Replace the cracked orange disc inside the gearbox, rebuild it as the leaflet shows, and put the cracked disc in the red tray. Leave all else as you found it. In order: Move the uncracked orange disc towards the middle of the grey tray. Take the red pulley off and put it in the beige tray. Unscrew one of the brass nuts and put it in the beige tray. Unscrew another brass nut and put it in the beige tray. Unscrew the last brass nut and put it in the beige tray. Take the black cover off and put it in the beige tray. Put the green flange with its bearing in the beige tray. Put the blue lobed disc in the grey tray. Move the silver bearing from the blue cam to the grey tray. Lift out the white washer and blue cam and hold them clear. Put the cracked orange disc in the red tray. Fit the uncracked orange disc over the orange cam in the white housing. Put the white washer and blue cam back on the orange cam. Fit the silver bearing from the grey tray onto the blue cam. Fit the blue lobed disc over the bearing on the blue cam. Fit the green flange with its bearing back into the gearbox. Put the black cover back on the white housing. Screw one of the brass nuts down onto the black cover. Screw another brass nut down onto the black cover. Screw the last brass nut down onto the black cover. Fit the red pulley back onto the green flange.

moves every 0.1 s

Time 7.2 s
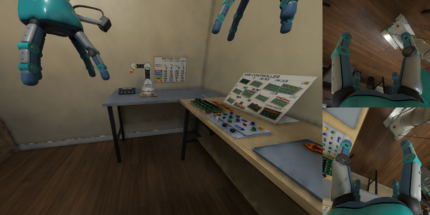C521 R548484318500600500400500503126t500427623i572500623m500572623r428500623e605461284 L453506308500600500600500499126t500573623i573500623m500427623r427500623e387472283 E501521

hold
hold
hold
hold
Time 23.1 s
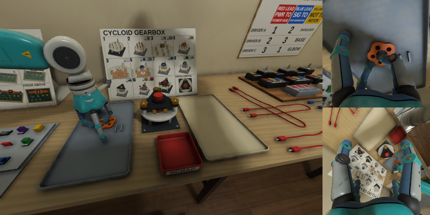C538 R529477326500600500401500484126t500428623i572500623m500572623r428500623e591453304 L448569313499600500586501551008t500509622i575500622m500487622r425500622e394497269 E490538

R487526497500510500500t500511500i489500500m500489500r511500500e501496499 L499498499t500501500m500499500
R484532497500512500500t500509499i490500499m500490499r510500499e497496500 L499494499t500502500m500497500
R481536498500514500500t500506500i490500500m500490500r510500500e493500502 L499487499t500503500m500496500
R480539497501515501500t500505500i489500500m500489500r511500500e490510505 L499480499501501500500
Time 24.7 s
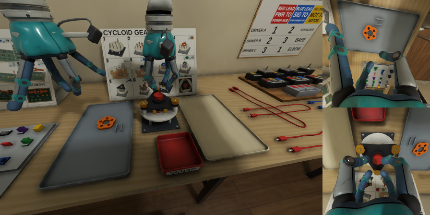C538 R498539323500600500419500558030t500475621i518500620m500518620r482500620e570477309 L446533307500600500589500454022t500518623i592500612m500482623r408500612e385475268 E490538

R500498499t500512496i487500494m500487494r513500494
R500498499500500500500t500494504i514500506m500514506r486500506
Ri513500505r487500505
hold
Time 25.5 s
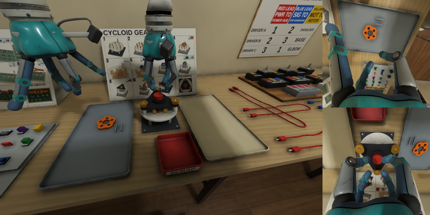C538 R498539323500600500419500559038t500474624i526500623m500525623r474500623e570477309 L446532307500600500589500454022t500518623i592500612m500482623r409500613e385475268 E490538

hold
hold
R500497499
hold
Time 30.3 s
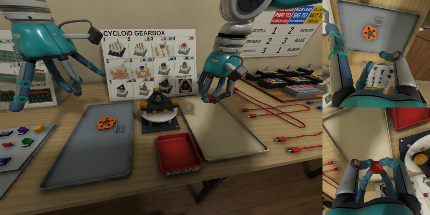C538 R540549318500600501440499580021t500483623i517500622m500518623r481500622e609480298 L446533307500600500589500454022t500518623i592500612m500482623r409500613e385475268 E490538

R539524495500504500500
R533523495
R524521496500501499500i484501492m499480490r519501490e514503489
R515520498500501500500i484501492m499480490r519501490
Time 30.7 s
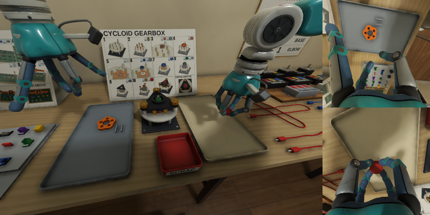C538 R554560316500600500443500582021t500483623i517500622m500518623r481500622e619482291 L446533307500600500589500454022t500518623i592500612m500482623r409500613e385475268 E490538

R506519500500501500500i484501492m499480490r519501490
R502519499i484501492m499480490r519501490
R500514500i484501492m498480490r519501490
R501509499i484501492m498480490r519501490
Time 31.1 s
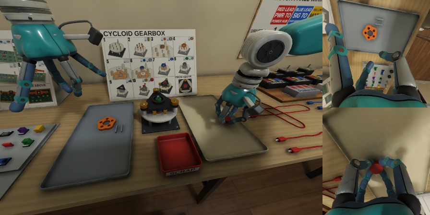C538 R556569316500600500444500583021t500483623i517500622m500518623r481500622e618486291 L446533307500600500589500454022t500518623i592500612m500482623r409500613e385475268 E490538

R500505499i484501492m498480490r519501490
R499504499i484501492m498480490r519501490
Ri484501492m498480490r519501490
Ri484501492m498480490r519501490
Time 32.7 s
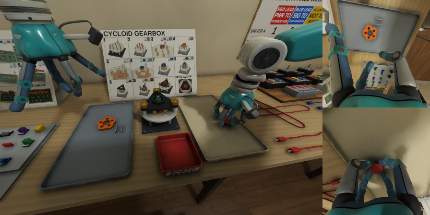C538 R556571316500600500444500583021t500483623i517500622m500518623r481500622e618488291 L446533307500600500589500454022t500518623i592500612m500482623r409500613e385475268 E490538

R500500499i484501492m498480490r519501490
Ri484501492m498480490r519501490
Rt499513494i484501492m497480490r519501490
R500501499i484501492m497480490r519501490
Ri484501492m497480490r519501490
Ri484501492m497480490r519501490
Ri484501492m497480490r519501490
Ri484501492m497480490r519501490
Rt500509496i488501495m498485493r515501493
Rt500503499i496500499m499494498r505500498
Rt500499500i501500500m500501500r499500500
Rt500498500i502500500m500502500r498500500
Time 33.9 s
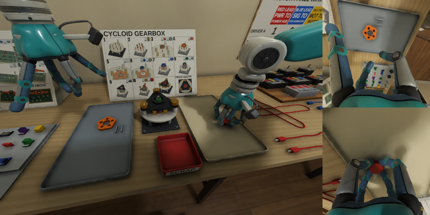C538 R556571316500600500444500583023t500483623i518500623m500519623r480500623e618488291 L446533307500600500589500454022t500518623i592500612m500482623r409500613e385475268 E490538

Rt500497500i503500500m500503500r497500500
Rt500495500i504500500m500504500r496500500
Rt500491500i507500500m500507500r493500500
Rt500491501i508500501m500507501r492500501
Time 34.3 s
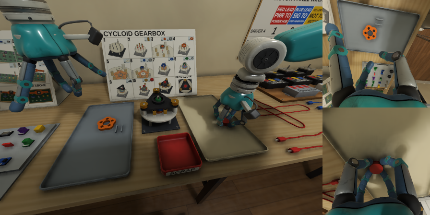C538 R556571316500600500444500583029t500479622i522500622m500522622r478500622e618488291 L446533307500600500589500454022t500518623i592500612m500482623r409500613e385475268 E490538

Rt500492501i508500501m500507501r492500501
Rt500494501i507500501m500506501r493500501
R500499499t500495501i506500501
R501493499t500501500i498500500m500498500r502500500
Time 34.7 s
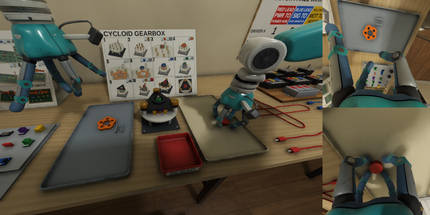C538 R556571316500600500444500583042t500472623i528500623m500527623r471500623e618488291 L446533307500600500589500454022t500518623i592500612m500482623r409500613e385475268 E490538

R501487499t500508498i488500497m500488497r512500497
R500483499t500514495i480500492m500480492r520500493
R499483499t500513495i481500492m500481492r519500492
R500488500t500495502i507500503m500508503r493500503
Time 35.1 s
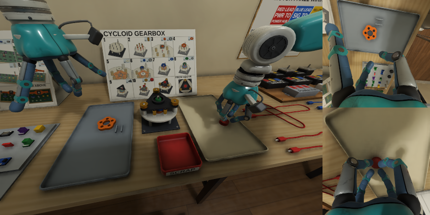C538 R556565316500600500444500583014t500484619i512500617m500511617r487500618e619485291 L446533307500600500589500454022t500518623i592500612m500482623r409500613e385475268 E490538

Ri514500506
hold
Rr494500502
R498498499500501500500t500500501i501500500m500501500r499500500
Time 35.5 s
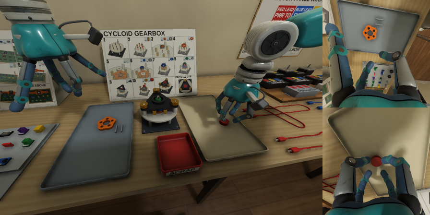C538 R556564316500600500444500583037t500475623i525500623m500524623r475500623e619484291 L446533307500600500589500454022t500518623i592500612m500482623r409500613e385475268 E490538

R491492499500509500500t500504499i494500498m500493498r507500498
R482484500500517500500t500502500i498500500m500499500r502500500
R473476500500525500500t500504498i494500498m500494498r506500498
R466471500500532500500t500499501i502500501m500502501r499500501e479495516
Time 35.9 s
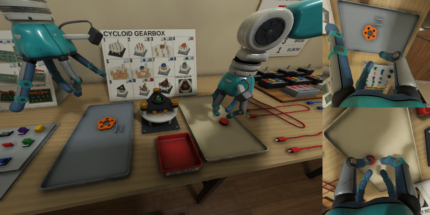C538 R548558316500600500465500594031t500477622i522500622m500521622r478500622e615484294 L446533307500600500589500454022t500518623i592500612m500482623r409500613e385475268 E490538

R462469501500538500500t500500501i502500501r498500501e474495518
R459469501500543500500t500499501e470497518
R458474501500547500500e467500517
R459481501500551500500e465503515
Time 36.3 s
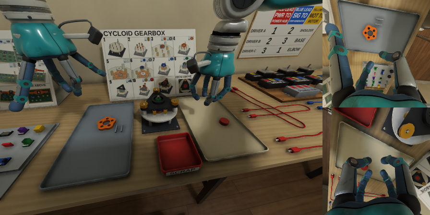C538 R533547317500600500518500598032t500477623i523500623m500523623r477500623e602482302 L446533307500600500589500454022t500518623i592500612m500482623r409500613e385475268 E490538

R460488501500553500500e463506513
R462492501501553500500e465507510
R467496500501549501500e468507507
R473498500500542501500
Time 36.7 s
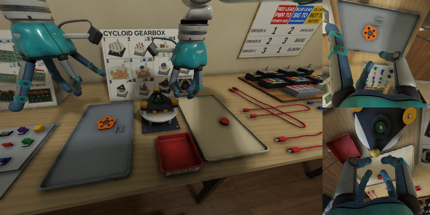C538 R514542317500600501587500549033t500477623i523500623m500523623r477500623e586485306 L446533307500600500589500454022t500518623i592500612m500482623r409500613e385475268 E490538

R485499500500525501500
R495499500
hold
R501499499500500500500
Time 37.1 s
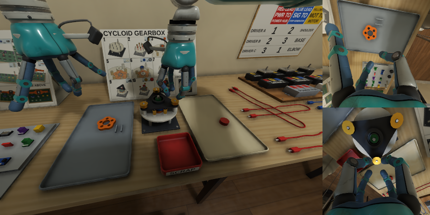C538 R510543318500600500596500529033t500477623i523500623m500523623r477500623e582486307 L446533307500600500589500454022t500518623i592500612m500482623r409500613e385475268 E490538

hold
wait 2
R501507499500505500500t500502499i497500499m500497499r503500499
R501514500500509500500t500507498i491500497m500491497r510500497
R501514500500507500500t500502499i497500499m500497499r504500499
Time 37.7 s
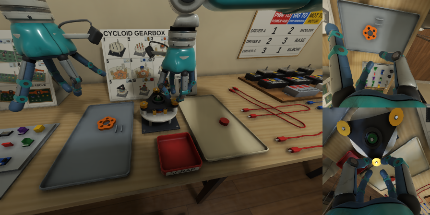C538 R511545318500600500597500524030t500478623i522500623m500522623r478500623e583488306 L446533307500600500589500454022t500518623i592500612m500482623r409500613e385475268 E490538

R501511500t500506498i491500497m500491497r509500497
R500509499501501500500t500497502i504500502m500504502r496500502
R500506499t500497502r495500502
R500503499500500500500t500496502r493500503
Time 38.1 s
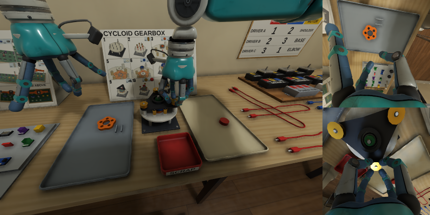C538 R511550318500600501598500519026t500480623i519500622m500519622r481500622e583491306 L446533307500600500589500454022t500518623i592500612m500482623r409500613e385475268 E490538

Ri503500501m500503501r496500501
Rr499500500
hold
Rt500505500i496500500m500496500r505500500
R500499499500498500500t500506500i495500500m500495500r505500500
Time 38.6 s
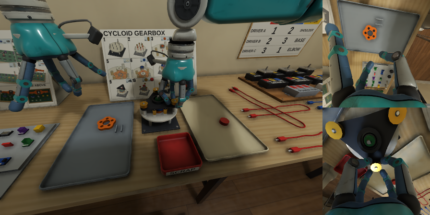C538 R511551318500600501598500519028t500479624i522500623m500521623r479500623e582491306 L446533307500600500589500454022t500518623i592500612m500482623r409500613e385475268 E490538

R500499499500497500500t500506500i495500500m500495500r506500500
R501499499500497500500t500501500i495500500m500494500r506500500
R501499499500493500500t500503498i498500499m500498499r502500499
R501499499500476500500t500508496i491500496m500491496r509500496
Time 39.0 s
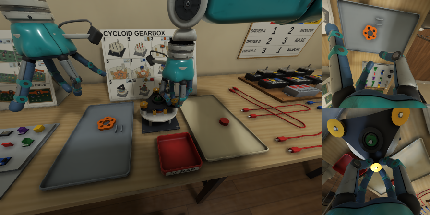C538 R511551318500600500597500524022t500482624i518500624m500517624r483500624e583491306 L446533307500600500589500454022t500518623i592500612m500482623r409500613e385475268 E490538

R500499500500458499500t500514493i484500491m500485491r516500491
R501498499500447499500t500516492i480500489m500481489r520500489e498489503
R501498499500443500500r519500489
R501498499500441500500
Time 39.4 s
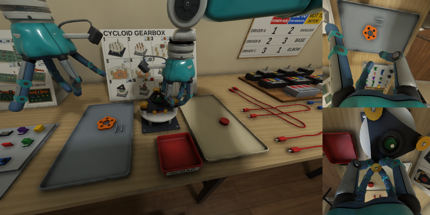C538 R511551318500600500554500584019t500484623i517500623m500516623r484500623e582487306 L446533307500600500589500454022t500518623i592500612m500482623r409500613e385475268 E490538

R501498499500442500500
R501498499500441500500e499491502
R501498499501441500500
R501498499501441500500
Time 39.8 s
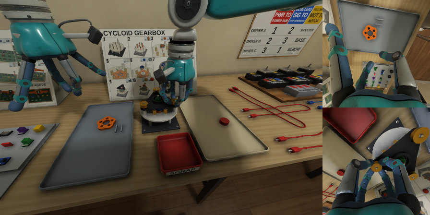C538 R511551318500600501469499595019t500484623i517500623m500516623r485500623e582484307 L446533307500600500589500454022t500518623i592500612m500482623r409500613e385475268 E490538

R501498499500441499500
R501498498500441499500e497490502
R501498498500441499500
R501498498500442500500
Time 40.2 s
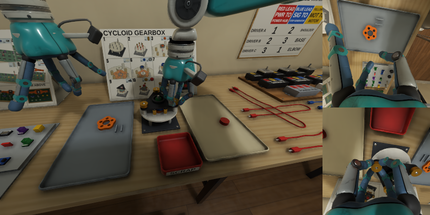C538 R510551318500600501407500536019t500484623i517500623m500516623r484500623e581480308 L446533307500600500589500454022t500518623i592500612m500482623r409500613e385475268 E490538

R501498498500441500500
R501498498500441499500
R501498498500441499500e498493501
R502498499500441500500
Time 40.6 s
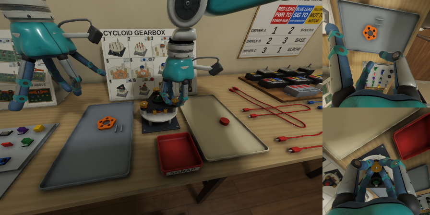C538 R510551318500600500413500450019t500484623i516500623m500516623r484500623e581479308 L446533307500600500589500454022t500518623i592500612m500482623r409500613e385475268 E490538

R502498499500440500500
R502498498501441500500
R502498499501441500500e498492501
R502498499500441499500
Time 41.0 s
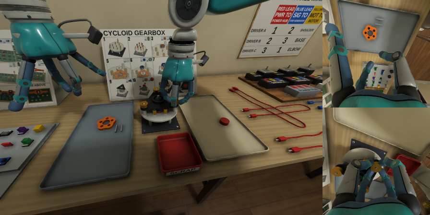C538 R510550318499600501485500401019t500484623i516500622m500516623r484500623e580476308 L446533307500600500589500454022t500518623i592500612m500482623r409500613e385475268 E490538

R502498499500442499500
R502498499500441500500
R502498499500441500500
R502498499501441500500e500496500
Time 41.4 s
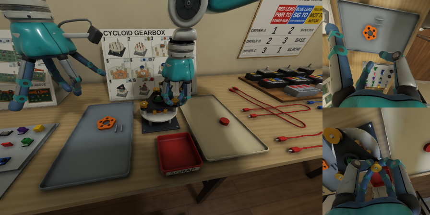C538 R510550318500600500567500426019t500484623i516500622m500516623r484500623e580475308 L446533307500600500589500454022t500518623i592500612m500482623r409500613e385475268 E490538

R502498499501446499500
R502498499500466499500
R502498499500488500500
R502498499500498500500
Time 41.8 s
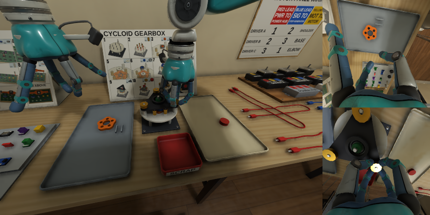C538 R510551318500600501595500469019t500483623i516500622m500516622r484500623e580475308 L446533307500600500589500454022t500518623i592500612m500482623r409500613e385475268 E490538

hold
Rt500511494i486500493m500486493r515500492
R501498499500502500500t500504498i495500498m500495498r505500498
R501498499500507500500t500499500i501500500m500501500r499500500
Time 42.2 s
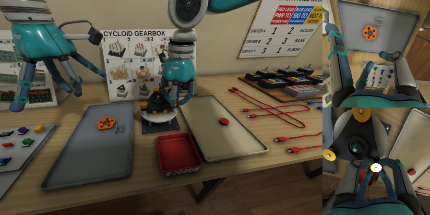C538 R510551318500600500595501468021t500482624i517500623m500516623r483500623e580475308 L446533307500600500589500454022t500518623i592500612m500482623r409500613e385475268 E490538

R501498499500526500500t500498500i502500500m500502500r498500500
R501498499500545500500t500497500i503500500m500503500r497500500e501500500
R501499499500555500500m500503500
R500499499500558500500i501500500m500502500r498500500
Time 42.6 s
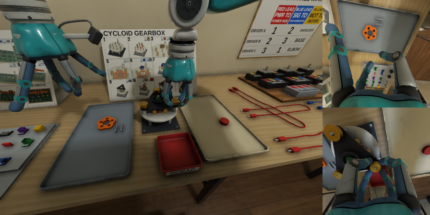C538 R511551318500600501563501422026t500479624i520500623m500519623r480500623e580475308 L446533307500600500589500454022t500518623i592500612m500482623r409500613e385475268 E490538

R500499499500558500500
R500498500500558500500
R500499499500559500500e499502500
R500499499500559500500
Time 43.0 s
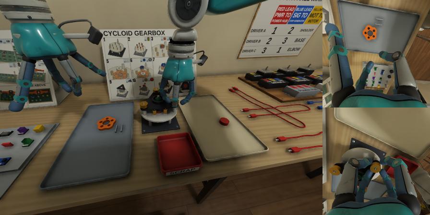C538 R511551318500600500469500405027t500479624i520500623m500520623r479500623e580477308 L446533307500600500589500454022t500518623i592500612m500482623r409500613e385475268 E490538

R500498499500558500500
R500498499500559500500i501500500m500501500
R500498499500559501500
R500499499500559501500
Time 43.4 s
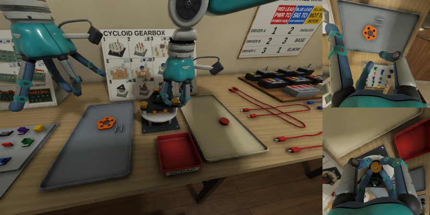C538 R511550318500600500407500464028t500479624i521500623m500520623r479500623e581479308 L446533307500600500589500454022t500518623i592500612m500482623r409500613e385475268 E490538

R500499500500558500500e499502500
R500499499500558500500
R500498499500558500500
R500499499500558500500
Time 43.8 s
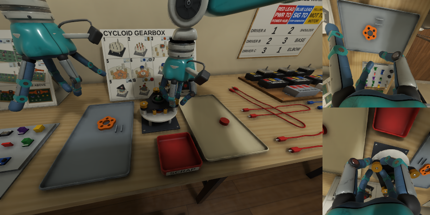C538 R511550318500600501413500549028t500479624i521500623m500521623r479500623e581481308 L446533307500600500589500454022t500518623i592500612m500482623r409500613e385475268 E490538

R500499499500559500500
R500498499500558501500
R500498499500559501500
R501499499500559500500e501505499
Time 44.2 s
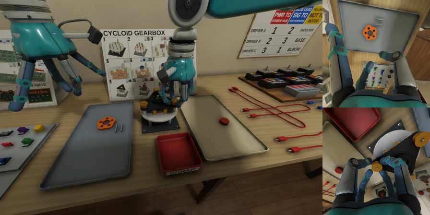C538 R511550318500600500483500599028t500479624i521500623m500521623r479500623e582484307 L446533307500600500589500454022t500518623i592500612m500482623r409500613e385475268 E490538

R500499499500559500500
R500499499500558500500
R500499499500558500500
R500498500500559501500
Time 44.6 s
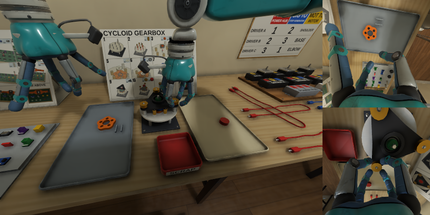C538 R511550318500600500557500582028t500479624i521500623m500521623r479500623e582487306 L446533307500600500589500454022t500518623i592500612m500482623r409500613e385475268 E490538

R500498500500559501500e501507498
R500499499500554500500
R500499499501534500500
R500499499501512500500
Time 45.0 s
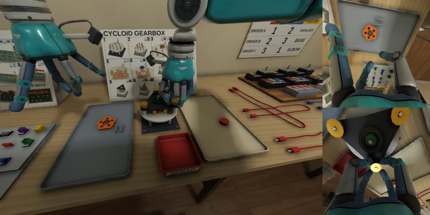C538 R511551318500600501598500522028t500479624i521500623m500521623r479500623e583490306 L446533307500600500589500454022t500518623i592500612m500482623r409500613e385475268 E490538

R500498499500502500500
hold
Rt500505499i496500500m500497500r505500500
R500498499500498500500t500506499i495500500m500496500
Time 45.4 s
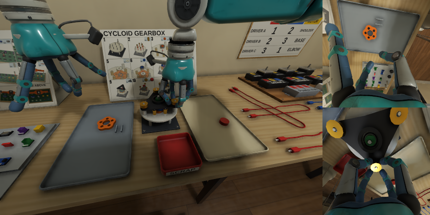C538 R511551318500600500598500522025t500481623i520500623m500520623r481500623e582490306 L446533307500600500589500454022t500518623i592500612m500482623r409500613e385475268 E490538

R500498499500493500500t500506500m500496500r506500500
R501499500500475500500t500500499i499500500m500496501r506500500
R501499500500456500500t500502499i497500499m500499500r503500499
R501499499501446499500t500508497i490500496m500491496r510500495e498489503
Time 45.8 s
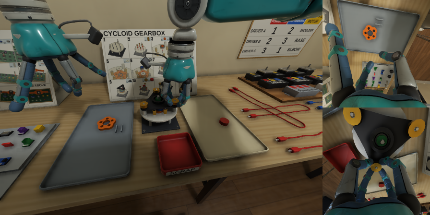C538 R511551318500600500577500564022t500482623i518500624m500517624r483500624e582489306 L446533307500600500589500454022t500518623i592500612m500482623r409500613e385475268 E490538

R501499499501442499500t500512494i484500492m500486492r515500491
R501498499500441500500t500511495
R501498499499441500500
R500498499500441500500t500511494i483500491m500485492r515500492
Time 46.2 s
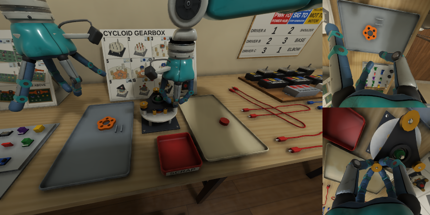C538 R511551318500600500499500600020t500484623i517500623m500516623r485500623e582485307 L446533307500600500589500454022t500518623i592500612m500482623r409500613e385475268 E490538

R500498499501441499500t500513494i481500490m500483491r517500491e498490502
R501498499500442499500t500513493i480500489m500482490r519500490
R501498499500442500500t500513493
R501498499500442500500
